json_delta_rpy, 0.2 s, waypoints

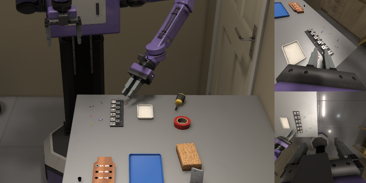R 576 -114 293, 0 0 -100, 0 -100 0, 94. L 579 119 47, 50 -64 -58, -79 -61 0, 20. Camera 2076 -171 1005, -83 18 -53, 20 98 2

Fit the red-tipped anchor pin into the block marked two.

{"right": {"position": {"x": -0.6, "y": 0.0, "z": 0.4}}, "left": {"position": {"x": 1.4, "y": -1.7, "z": -16.2}, "rotation": {"roll": -0.1, "pitch": -0.3, "yaw": 0.1}}}
